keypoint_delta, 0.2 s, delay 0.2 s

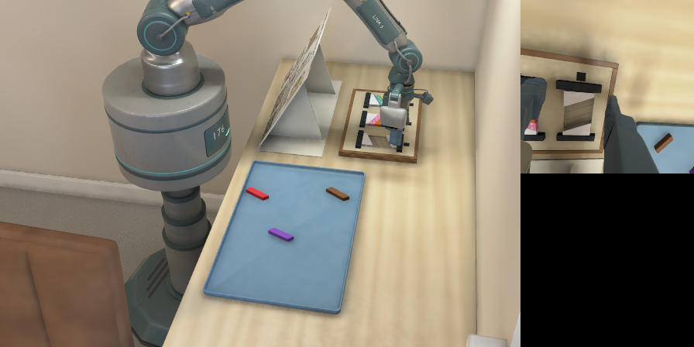R 320 1146 1550, -5 99 -12, -36 -13 -92, 85. Base. Camera 1992, -3 63 78, 100 5 0

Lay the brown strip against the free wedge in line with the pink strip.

R491495471532498485436503559 B500500500
